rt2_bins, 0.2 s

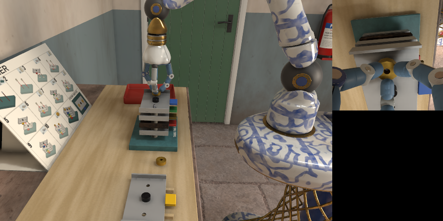R 497 -45 163, 0 0 -100, -82 58 0, 16, tips 0 -15 144, 14 9 145, -14 8 145. Base. Camera 440 758 487, 3 -89 -45, -100 -4 2

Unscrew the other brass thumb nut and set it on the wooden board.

0 128 128 128 128 128 133 254 128 128 128 128 128 128 128 128 128 128 128 128
